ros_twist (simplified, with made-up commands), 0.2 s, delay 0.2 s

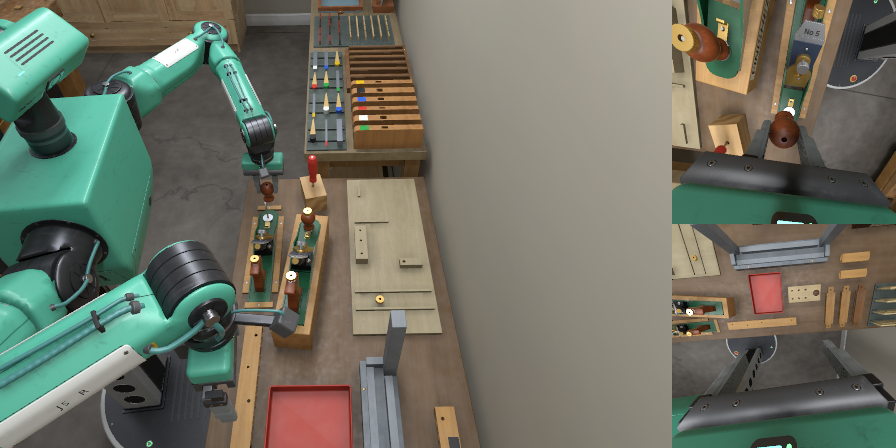R 376 -438 523, 0 0 -100, 0 -100 0, 110. L 396 261 183, -1 0 -100, -99 10 1, 38. Base. Camera 497 -705 1116, 7 65 -76, 99 -12 -1

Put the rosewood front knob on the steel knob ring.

right_twist: {linear: {x: 0.000, y: 0.000, z: 0.000}, angular: {x: 0.00, y: 0.00, z: 0.00}}
right_gripper: {position: 0.110}
left_twist: {linear: {x: -0.004, y: 0.003, z: -0.039}, angular: {x: 0.00, y: 0.00, z: 0.00}}
left_gripper: {position: 0.032}
cmd_vel: {linear: {x: 0.000, y: 0.000}, angular: {z: 0.00}}
